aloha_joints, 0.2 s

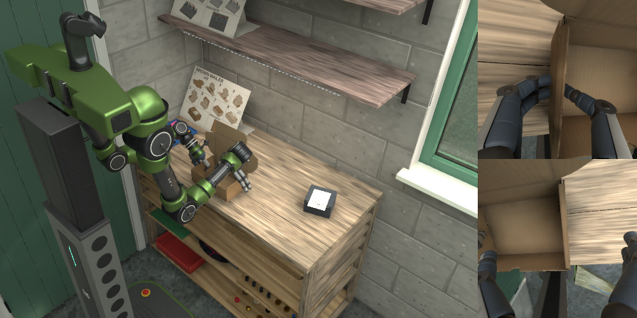R joints -1 8 99 43 -94 96, 542 -132 960, 15 6 -99, -1 -100 -6, 126, tips 0 -97 131, 12 97 132, -12 99 131. L joints -6 9 84 49 -79 87, 561 69 894, 21 -16 -96, -3 -99 16, 9, tips 0 10 140, 12 -16 144, -12 -16 144. Torso joints 741. Camera -544 -1165 2274, 58 53 -62, 67 -74 0
[-0.104, 0.151, 1.470, 0.855, -1.380, 1.521, 0.07, 0.000, 0.010, 0.140, 0.012, -0.016, 0.144, -0.012, -0.016, 0.144, -0.012, 0.132, 1.724, 0.759, -1.647, 1.682, 1.00, 0.000, -0.097, 0.131, 0.012, 0.097, 0.132, -0.012, 0.099, 0.131, 0.741]

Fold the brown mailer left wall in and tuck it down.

[-0.098, 0.156, 1.444, 0.867, -1.372, 1.504, 0.00, 0.000, -0.010, 0.127, 0.012, -0.001, 0.140, -0.012, 0.000, 0.138, -0.099, 0.013, 1.862, 0.725, -1.514, 1.915, 1.00, 0.000, -0.096, 0.132, 0.012, 0.094, 0.133, -0.012, 0.096, 0.132, 0.741]
